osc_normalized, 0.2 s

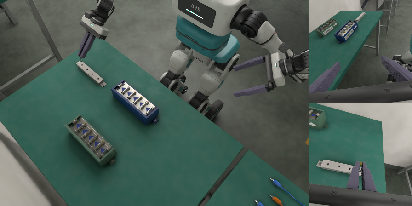R 610 -294 941, 71 -4 -70, 3 -100 9, 8. L 298 343 1007, 45 -65 -61, -84 -53 -6, 128. Base. Camera 942 495 1790, -37 -36 -86, -68 73 -1

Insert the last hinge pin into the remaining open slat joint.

[-0.077, 0.178, 0.066, -0.334, 0.048, 0.346, 1.00, 0.000, 0.000, 0.000, 0.000, 0.000, 0.000, -1.00, 0.000, 0.000, 0.000]
